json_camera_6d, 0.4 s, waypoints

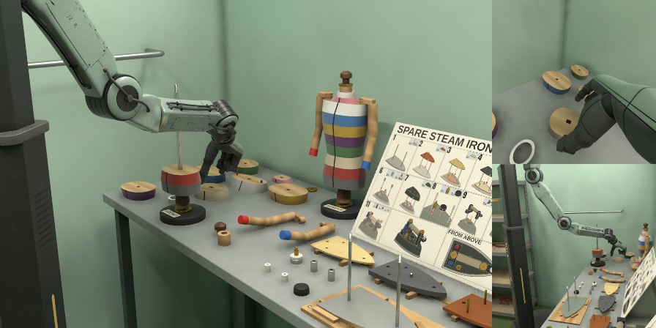R -97 30 1853, -34 83 44, 49 -24 84, 65, tips 20 -1 149, 20 113 150, 8 53 90, -13 48 80. Base. Camera 598, -2 -96 -27
{"arm": {"position": [-0.097, 0.030, 1.853], "rotation": [-0.801, -0.501, 0.328, 0.491, -0.236, 0.838], "gripper": 0.065, "thumb": [0.020, -0.001, 0.149], "index": [0.020, 0.113, 0.150], "middle": [0.008, 0.053, 0.090], "ring": [-0.013, 0.048, 0.080]}, "base": [0.000, 0.000, 0.000]}

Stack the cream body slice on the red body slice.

{"arm": {"position": [-0.100, 0.073, 1.867], "rotation": [-0.808, -0.494, 0.322, 0.484, -0.244, 0.841], "gripper": 0.065, "thumb": [0.020, -0.002, 0.149], "index": [0.020, 0.114, 0.150], "middle": [0.008, 0.052, 0.089], "ring": [-0.013, 0.049, 0.079]}, "base": [0.000, 0.000, 0.000]}
